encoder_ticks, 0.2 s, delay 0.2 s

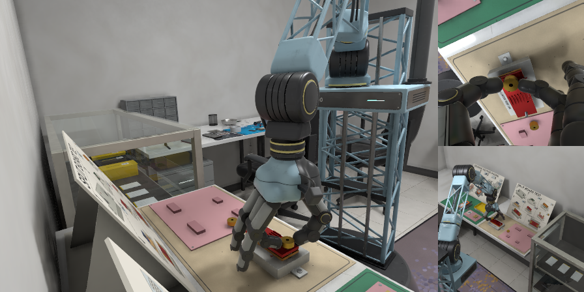R joints -24 55 -11 87 15 39 39, 781 214 44, 0 1 -100, 83 -55 0, 22, tips 0 -25 158, 30 95 177, 0 21 161, -30 95 176. Torso joints 567. Camera 1173 480 357, -64 -73 -24, -74 67 -6
1776,2676,1921,3041,2220,2489,2493,22,0,-25,158,30,95,177,0,21,161,-30,95,176,567

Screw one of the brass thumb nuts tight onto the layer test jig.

1849,2668,2031,3041,2071,2477,2128,32,0,-30,158,30,105,172,0,27,159,-30,105,171,567
